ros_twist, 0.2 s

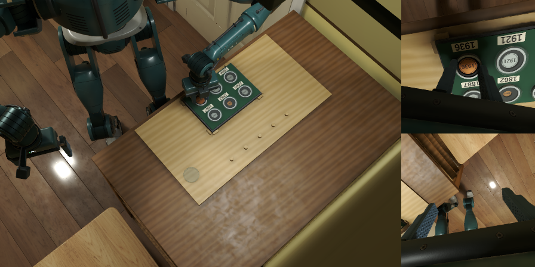R 509 -219 1095, 0 0 -100, 0 -100 0, 110. L 320 253 845, 1 1 -100, -4 100 1, 36. Base. Camera 981 52 2141, -38 12 -92, 27 96 1

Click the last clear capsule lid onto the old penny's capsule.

right_twist: {linear: {x: 0.000, y: 0.000, z: 0.000}, angular: {x: 0.00, y: 0.00, z: 0.00}}
right_gripper: {position: 0.110}
left_twist: {linear: {x: 0.007, y: -0.002, z: 0.045}, angular: {x: 0.00, y: 0.00, z: 0.00}}
left_gripper: {position: 0.045}
cmd_vel: {linear: {x: 0.000, y: 0.000}, angular: {z: 0.00}}
